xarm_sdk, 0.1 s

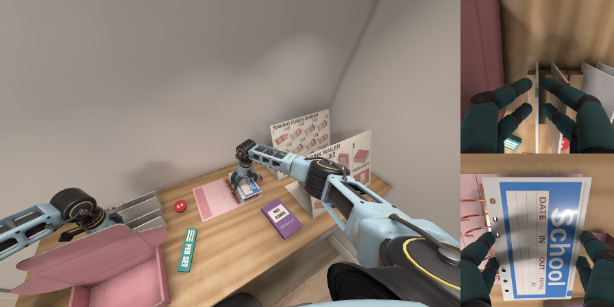R 564 -252 842, 0 -1 -100, 9 -100 1, 100, tips 19 -57 132, 19 59 132, -19 58 132, -19 -58 132. L 444 276 909, 0 0 -100, 98 17 0, 12, tips 19 14 131, 19 -14 131, -19 -14 131, -19 14 131. Base. Camera 133 -27 1483, 69 -24 -68, -33 -94 0
right.set_servo_cartesian([563.8, -252.2, 842.2, 179.4, 0.0, 5.1])
right.set_gripper_position(759)
right.move_thumb(18.6, -57.4, 131.7)
right.move_index(18.6, 58.6, 132.2)
right.move_middle(-18.6, 58.4, 132.3)
right.move_ring(-18.6, -57.9, 132.2)
left.set_servo_cartesian([444.1, 276.4, 908.8, -179.9, -0.1, 100.0])
left.set_gripper_position(92)
left.move_thumb(18.9, 14.2, 131.4)
left.move_index(18.6, -14.0, 130.7)
left.move_middle(-18.6, -14.4, 131.1)
left.move_ring(-18.6, 14.2, 131.0)
base.move(0.0, 0.0, 0.0)

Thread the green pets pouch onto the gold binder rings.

right.set_servo_cartesian([563.7, -252.6, 839.5, 179.5, 0.0, 5.1])
right.set_gripper_position(646)
right.move_thumb(18.6, -44.1, 133.7)
right.move_index(18.6, 36.6, 135.2)
right.move_middle(-18.6, 37.5, 135.1)
right.move_ring(-18.6, -37.5, 134.9)
left.set_gripper_position(21)
left.move_thumb(18.9, 8.2, 131.4)
left.move_index(18.6, -10.7, 130.7)
left.move_middle(-18.6, -10.1, 131.1)
left.move_ring(-18.6, 9.9, 130.9)
base.move(-0.2, -0.1, 0.0)
